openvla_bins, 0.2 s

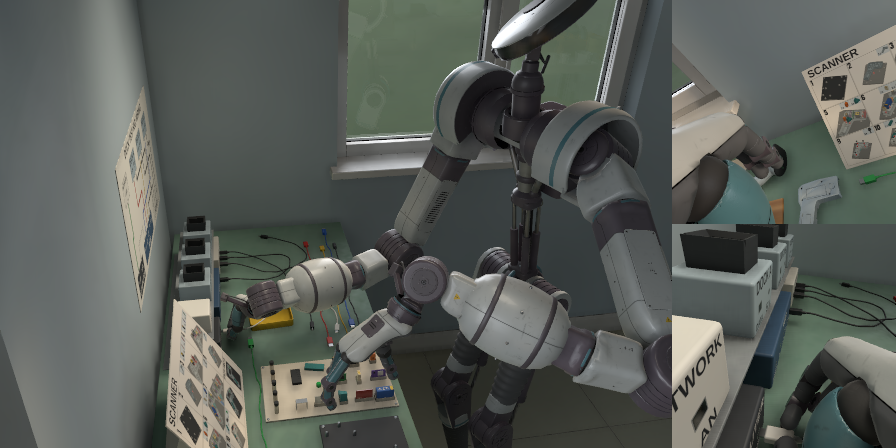R -309 315 1836, -44 80 41, -4 -47 88, 1, tips 24 42 133, 27 70 136, 9 56 78. L 49 310 1214, -1 87 48, 89 -22 40, 119, tips 21 14 152, 30 -130 154, 6 -130 154. Base. Camera 1911, 1 -87 -49

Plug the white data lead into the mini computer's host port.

127 128 128 128 128 128 0 128 128 128 129 127 127 128 128 128 128 128 128 128 128 128 255 128 128 128 128 128 128 128 128 128 128 128 128
